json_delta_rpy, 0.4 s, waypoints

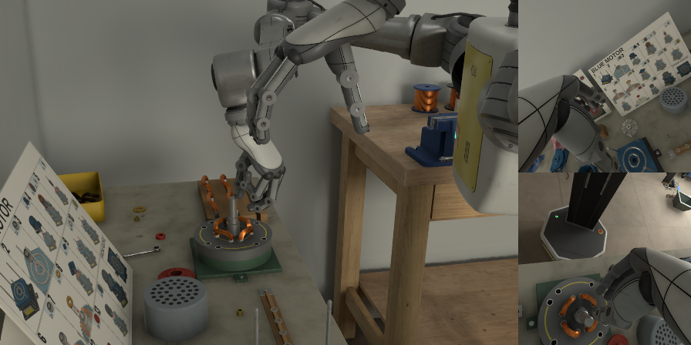R 501 12 134, 38 -14 -92, -84 37 -40, 18, tips 16 33 135, 26 67 136, 7 68 136, -11 44 71. L 368 351 375, 0 0 -100, -92 -39 0, 104, tips 9 10 133, 25 -112 135, 6 -113 135, -11 -113 131. Base. Camera 321 1020 566, 15 -92 -35, -99 -16 0

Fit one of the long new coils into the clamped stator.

{"right": {"position": {"x": 15.9, "y": -26.6, "z": 17.9}, "rotation": {"roll": 0.0, "pitch": 0.2, "yaw": -16.6}, "grip": 0.16, "thumb": {"thumb_x": 0.1, "thumb_y": 1.2, "thumb_z": -0.2}, "index": {"index_x": 0.0, "index_y": -0.1, "index_z": 0.0}, "middle": {"middle_x": 0.0, "middle_y": -0.6, "middle_z": 0.0}, "ring": {"ring_x": 0.0, "ring_y": 0.0, "ring_z": 0.3}}, "left": {"position": {"x": 0.0, "y": -0.1, "z": -0.3}}, "base": {"forward": 0.0, "left": -0.1, "turn_left": 0.0}}
